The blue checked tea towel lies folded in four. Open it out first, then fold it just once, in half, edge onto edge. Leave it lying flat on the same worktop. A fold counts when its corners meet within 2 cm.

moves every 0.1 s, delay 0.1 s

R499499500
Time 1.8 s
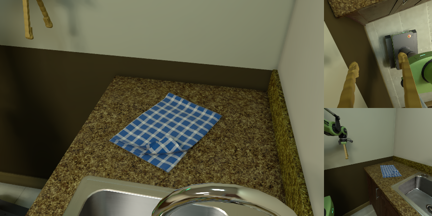C536 R392600503500600500470500405096e277503424

R504501498
R512504494500501500500
R522507489500502500500
R530509484500503500500
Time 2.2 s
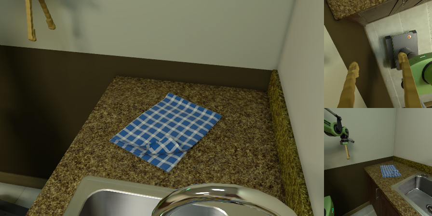C536 R396602501499600500469500405096e278503426

R538512481499503499500
R544514477499504499500
R548515476499504499500
R549515475500504499500
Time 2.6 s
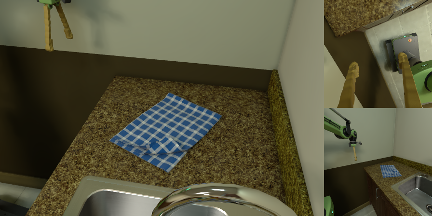C536 R414607492499600500464500407096e287501434

R549514475499504499500
R549514475499504499500
R549515475499504499500
R548515475499504499500
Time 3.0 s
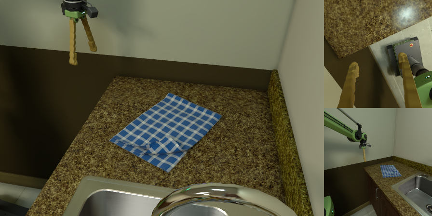C536 R436614480499600501458500409096e304501441

R549514475499504499500
R550515475499504499500
R549515475499504499500
R548514475499504499500
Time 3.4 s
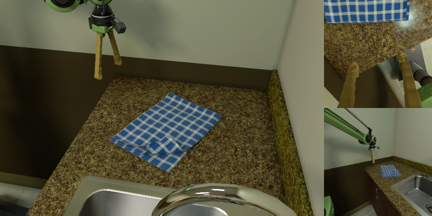C536 R458621469499600500453500412096e324504445

R548514475500504499500
R549515475500504499500
R548515476499504499500
R546514477499504499500
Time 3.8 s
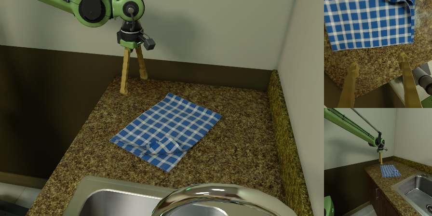C536 R480628458499600501447500415096e344510444

R542513479499504499500
R537512481500503499500
R531510484500502498500
R527508486499502499500
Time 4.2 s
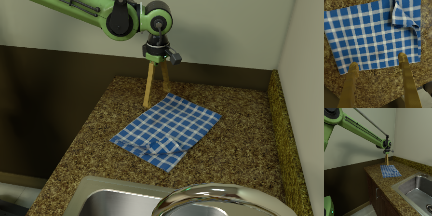C536 R498635448499600501443500418096e362519443

R521505489499502499500
R517505492
R509502495500501499500
R503500499
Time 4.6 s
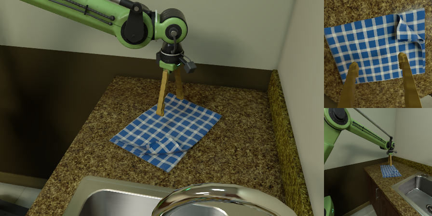C536 R507638444500600500441500419096e370524441

hold
hold
hold
hold
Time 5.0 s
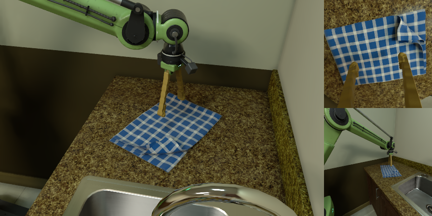C536 R507638443500600500441500419096e371525441

hold
R498497501
hold
hold
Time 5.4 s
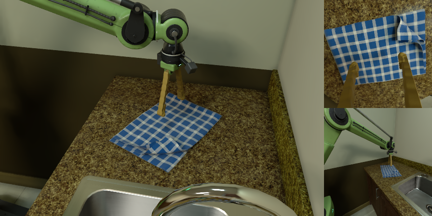C536 R507637444500600500441500419096e371525441

hold
R499507501
R499516501
R499524501
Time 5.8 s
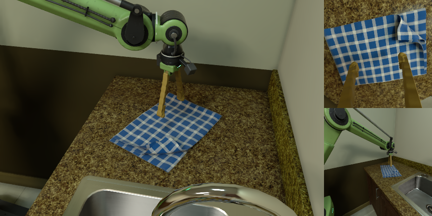C536 R507640444500600500441500419096e371525441

R499528501
R499529502
R499527502
R498522501
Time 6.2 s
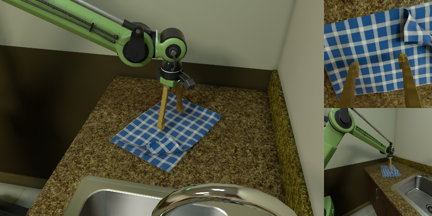C536 R507653444500600500441500419096e375528441

R499518500
R499513500
R499509500
R500508500500501500500
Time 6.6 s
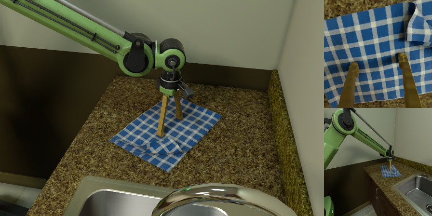C536 R507659444500600500441500419096e378531441

hold
hold
R503506497500494500500
R506505493500487500500
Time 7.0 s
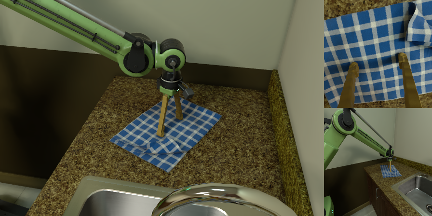C536 R507659444500600500441500419096e379531441

R509503488500481500500
R511502486500478500500
R512502485500476500500
R511502485500476500500
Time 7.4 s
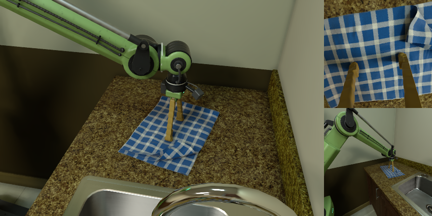C536 R511659439500600500467500406096e381533440

R511501486500476499500
R512501487500475499500
R512502491500475500500
R513502494500476500500
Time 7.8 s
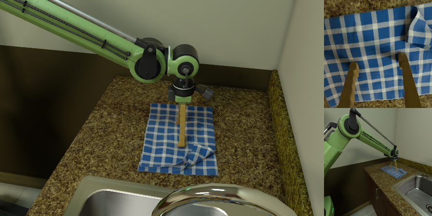C536 R516659434500600500503500400096e384536437

R514501497500476499500
R514502497500475499500
R514502496500475500500
R513502494500476500500
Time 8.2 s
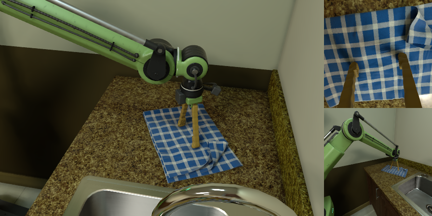C536 R522659433500600500539500408096e388540437

R513502491500476500500
R512502488500475499500
R511502483500475499500
R510502480500475500500
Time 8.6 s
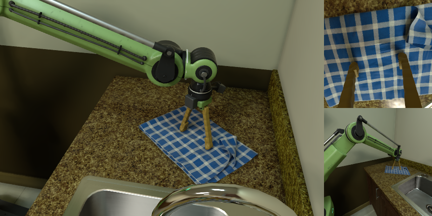C536 R527659428500600500569500428096e392544435

R511502476500475500500
R510502473500476500500
R509502472500476500500
R509502473500476500500
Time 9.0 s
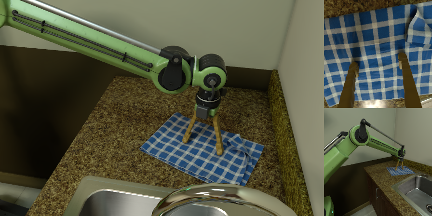C536 R532659418500600500590500457096e395548431

R510502476500479500500
R511502479500484500500
R511502481499491500500
R509501485
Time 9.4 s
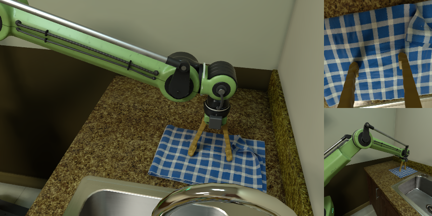C536 R536659408500600500599500483096e398553426

R506495492500499500500
R502488496
R500482499
R499480501
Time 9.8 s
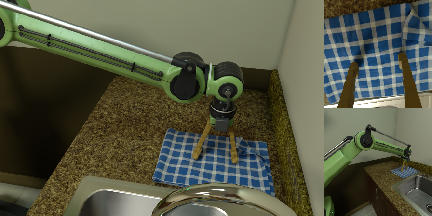C536 R538656405500600500599501485096e399555425

R499483500
R499486500
hold
hold
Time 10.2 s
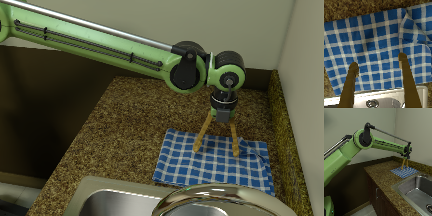C536 R538650405500600500599500485096e398553425

hold
R499498500
R500498500500501499500
R503496501500505499500
R505493503500510499495
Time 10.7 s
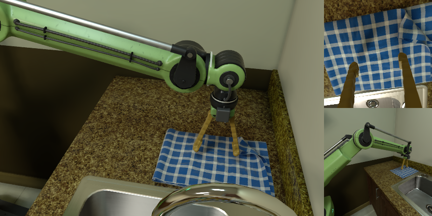C536 R538650405500600500599500484096e398553425

R508490504501515498500
R511488505501520497492
R515488506502525496500
R518490508502528496495
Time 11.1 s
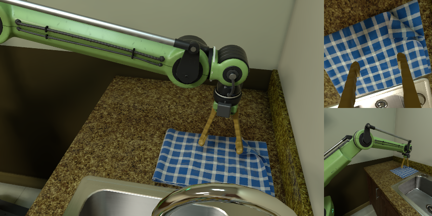C536 R542646407503600501593498463088e399554425

R519493509503529496500
R521497510503529496496
R521499508503528496500
R519501508503526496497
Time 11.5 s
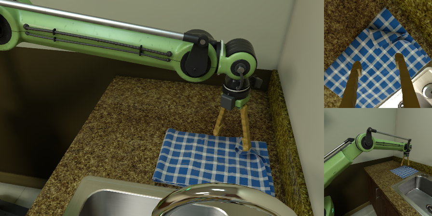C536 R551643410509600502568496427080e402559426

R516503507503524497500
R513505506504521497500
R511506505503517497500
R509504504503515498497
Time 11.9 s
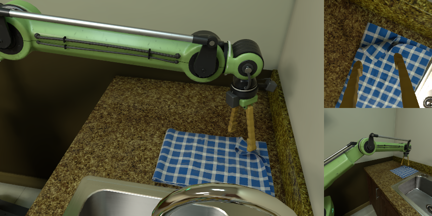C536 R559646413514599503537497407077e406565427

R507504503502512498500
R505503501501509498500
R502500502
R501500501501501500500
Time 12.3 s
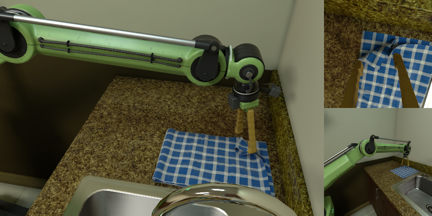C536 R562648414517599503519499402074e407567428

hold
hold
R500504500
R501511499
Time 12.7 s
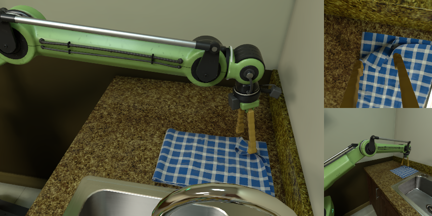C536 R562648415517599503518500402074e407568428

R502514498
R501513499499500499503
R500510499
R500508500500500500489
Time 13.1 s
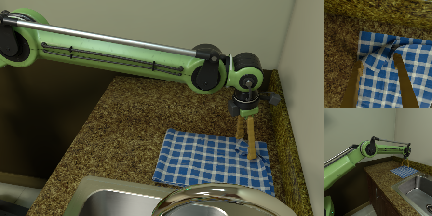C536 R563654414517598503518500402074e408569427

hold
R500499501500500500475
R499496501
R500497501500500500490
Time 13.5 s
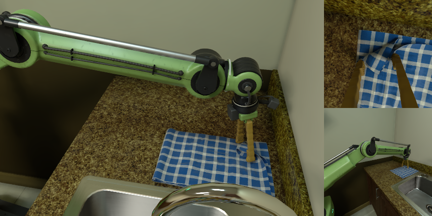C536 R563656414517598503518500402062e408570427

R500498502500500500490
R499498502500500500490
R499498502500500500490
R500498502500500500490
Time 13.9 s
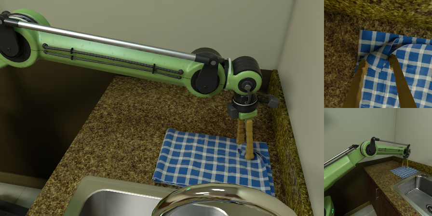C536 R563656415517598503518500402051e408570428

R500498502500500500490
R499498501500500500490
R499499501500500500490
R500499502500500499490
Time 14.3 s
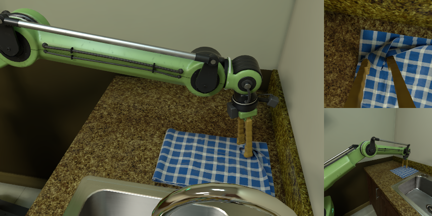C536 R562656415517598503518500402037e408570428

R500499502500500499490
R499498502500500500490
R500499501500500500490
R500498500500500500491
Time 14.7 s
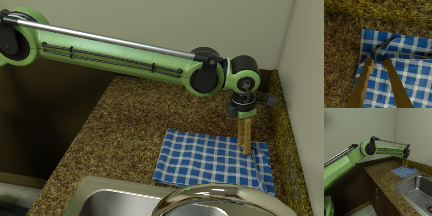C536 R562656416517598503518500402017e408569428

R499498500500500500494
hold
R500498500500500500495
hold
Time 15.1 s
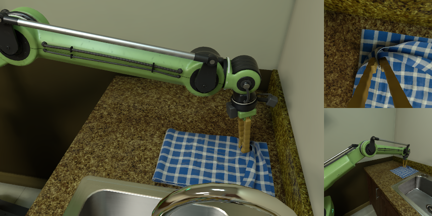C536 R562656416517598503518500402003e408569428

hold
hold
hold
hold
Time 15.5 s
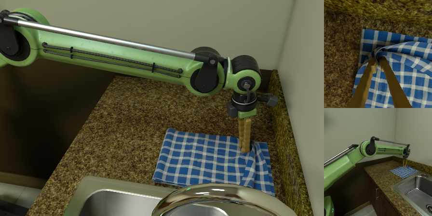C536 R562656416517598503518500402002e408569428

R496489502
R491478503
R486466505
R483459506
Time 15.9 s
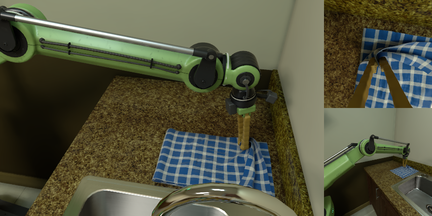C536 R561652416517598503518500402002e406566428

R477453508500502502500
R472449511500503503500
R469449512500504504500
R466450512500504504500
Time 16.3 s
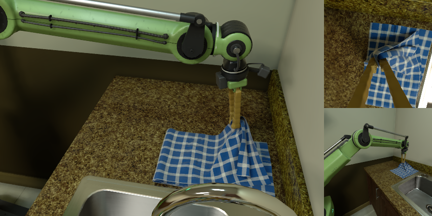C536 R551632420515599503516500401002e397551431

R463452513500504504500
R461454514500505504500
R458457514499505504500
R457460514499505505500
